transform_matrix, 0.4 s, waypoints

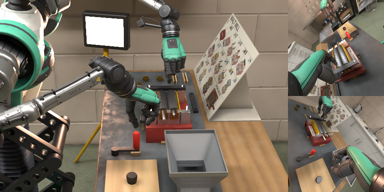R 415 -270 203, 0 0 -100, 82 57 0, 18, tips 15 31 124, 23 63 125, 6 64 125, -10 40 66, -21 39 60. L 520 75 166, 0 1 -100, -7 100 1, 15, tips 14 -26 124, 15 -69 125, 7 -44 67, -10 -41 59, -22 -40 53. Base. Camera 385 -1298 858, 3 87 -49, 100 -4 0
right matrix: -0.567 0.824 -0.003 0.415 0.824 0.567 0.001 -0.270 0.003 -0.001 -1.000 0.203; gripper: 0.018; thumb: 0.015 0.031 0.124; index: 0.023 0.063 0.125; middle: 0.006 0.064 0.125; ring: -0.010 0.040 0.066; little: -0.021 0.039 0.060
left matrix: -0.997 -0.074 0.000 0.520 -0.074 0.997 0.007 0.075 -0.001 0.007 -1.000 0.166; gripper: 0.015; thumb: 0.014 -0.026 0.124; index: 0.015 -0.069 0.125; middle: 0.007 -0.044 0.067; ring: -0.010 -0.041 0.059; little: -0.022 -0.040 0.053
base: 0.000 0.000 0.000

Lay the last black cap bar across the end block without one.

right matrix: -0.567 0.824 -0.003 0.415 0.824 0.567 0.001 -0.270 0.003 -0.002 -1.000 0.203; little: -0.022 0.039 0.060
left matrix: -0.877 -0.481 -0.006 0.552 -0.481 0.877 0.005 0.097 0.003 0.007 -1.000 0.173; gripper: 0.017; thumb: 0.014 -0.024 0.124; index: 0.015 -0.070 0.125; middle: 0.007 -0.043 0.072; ring: -0.010 -0.041 0.065; little: -0.022 -0.040 0.058
